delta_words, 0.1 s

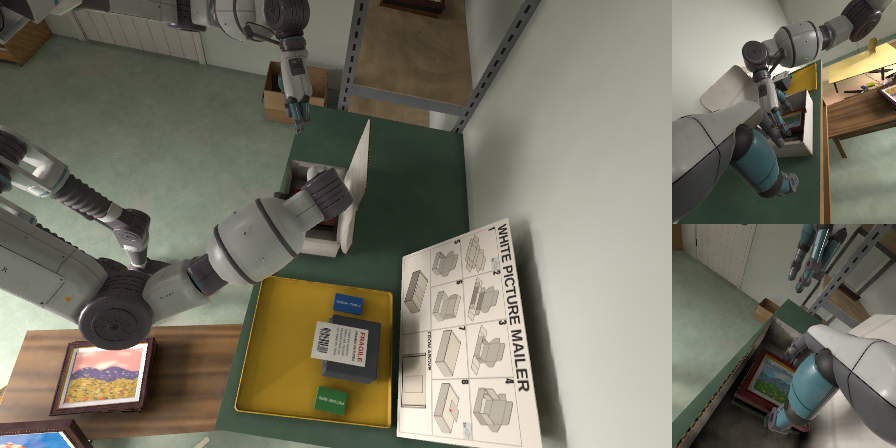R 38 791 520, -2 100 1, 8 -1 100, 89, tips 21 1 153, 30 110 154, 6 111 154. L -29 686 715, 3 100 -8, -36 9 93, 33, tips 22 -21 153, 22 -94 154, 8 -54 92. Base. Camera 1692, 11 86 50, 99 -12 0

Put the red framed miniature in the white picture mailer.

R down 12 tipaway 0 close 15t501532499i499480499m500490499 L right 0 close 1t499500500i500500500m500500500 B500500500
